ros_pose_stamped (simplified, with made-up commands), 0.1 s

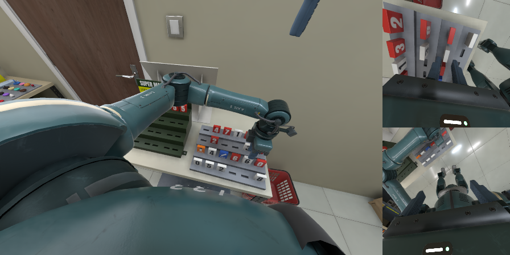R 288 -4 539, 0 0 -100, 0 -100 0, 110. L 460 18 111, 0 -1 -100, -93 -36 1, 27. Base. Head 37 47. Camera 93 47 559, 55 41 -73, 60 -80 0
right_pose: {position: {x: 0.2884, y: -0.0038, z: 0.5390}, orientation: {x: -1.000, y: 0.000, z: -0.001, w: 0.000}}
right_gripper: {position: 0.1100}
left_pose: {position: {x: 0.4602, y: 0.0175, z: 0.1112}, orientation: {x: 0.824, y: -0.567, z: 0.001, w: 0.005}}
left_gripper: {position: 0.0268}
base: {forward: 0.0000, left: 0.0000, turn_left: 0.000}
head: {pan: 0.642, tilt: 0.822}

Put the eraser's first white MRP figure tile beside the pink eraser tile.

right_pose: {position: {x: 0.2883, y: -0.0033, z: 0.5390}, orientation: {x: -1.000, y: 0.000, z: 0.000, w: 0.000}}
left_pose: {position: {x: 0.4612, y: 0.0157, z: 0.1063}, orientation: {x: 0.824, y: -0.567, z: 0.003, w: 0.005}}
base: {forward: 0.0000, left: -0.0001, turn_left: 0.000}
head: {pan: 0.639, tilt: 0.820}
